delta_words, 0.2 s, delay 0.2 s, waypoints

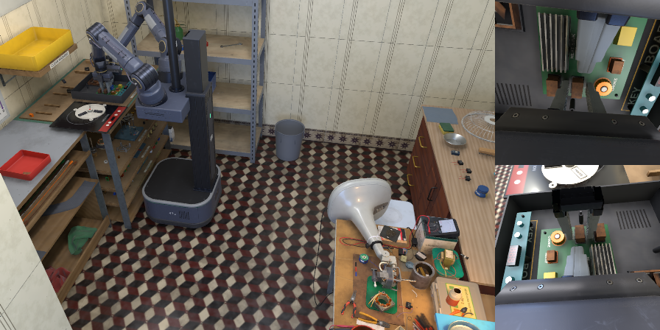R -862 1256 2412, -14 69 -72, -98 -1 18, 0. L -877 1271 2364, 0 100 0, 98 0 -18, 28. Base. Camera 1316, 0 62 79, 100 -1 0

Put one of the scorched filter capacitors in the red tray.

R right 3 down 15 away 1 tipaway 2 cw 1 tipright 1 open 1 L left 1 tipaway 0 close 28 B500500500
